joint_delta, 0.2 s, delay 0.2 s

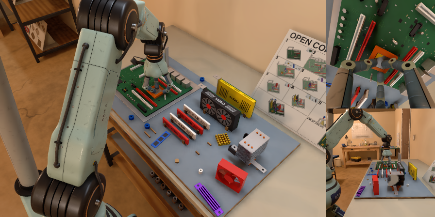R joints -34 28 92 -8 51 40, 423 296 41, 1 0 -100, 100 -2 1, 22, tips 0 -17 141, 9 5 139, -26 15 144. Torso joints 209. Base. Camera -29 -344 726, 42 56 -71, 78 -63 -4

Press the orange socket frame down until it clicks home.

R499513500506488496481t500500500i500500499m520489492 B500500500
